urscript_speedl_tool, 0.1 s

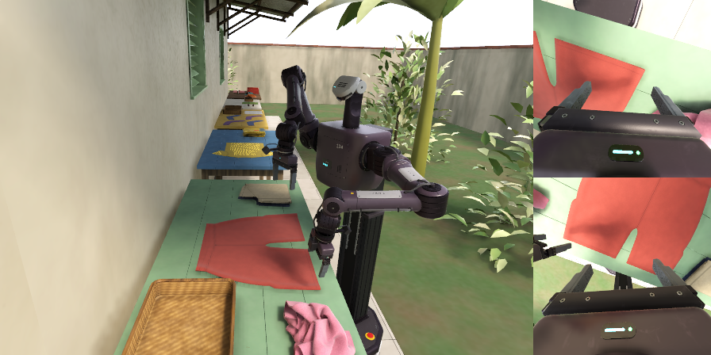R 85 490 1272, 0 100 0, -53 0 85, 110. L 205 710 1040, -8 96 25, 22 27 -94, 110. Base. Camera 1625, 1 35 94, 100 -3 0

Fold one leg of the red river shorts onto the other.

speedl(in_tool([0.000, 0.000, 0.000, 0.00, 0.00, 0.00]), a=5) # right
rq_move(0) # right
speedl(in_tool([-0.024, -0.011, 0.069, -0.48, 0.13, 0.28]), a=5) # left
rq_move(0) # left
set_base([0.000, 0.000, 0.00])
